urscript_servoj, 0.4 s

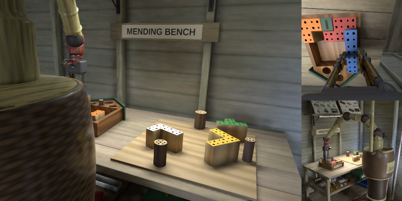R joints -30 41 31 68 1 38 24, 614 341 966, 0 1 -100, -9 100 1, 38. Torso joints 417. Base. Camera -205 -421 1240, 88 39 -26, 41 -91 3
servoj([-0.5239, 0.7213, 0.5489, 1.1884, 0.0157, 0.6703, 0.4223])
rq_move(182)
set_torso([0.417])
set_base([0.000, 0.000, 0.0000])

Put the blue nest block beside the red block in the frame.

servoj([-0.5236, 0.7692, 0.5613, 1.1646, 0.0210, 0.6271, 0.4179])
rq_move(201)
set_base([0.000, 0.000, 0.0002])
